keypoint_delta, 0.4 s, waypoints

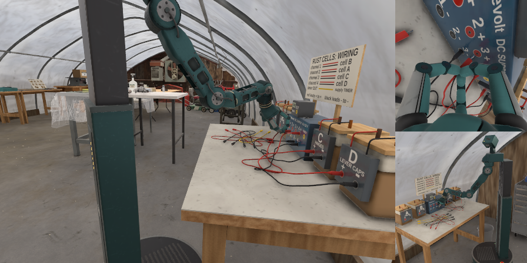R 430 232 934, 63 74 -23, 24 -47 -85, 1, tips 0 -10 137, 5 3 134, -9 5 137. Base. Camera 327, 1 25 97, 100 -2 0

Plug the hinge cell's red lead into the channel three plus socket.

R510499499500498492497502500t500507495i495497497m509495493 B500500500
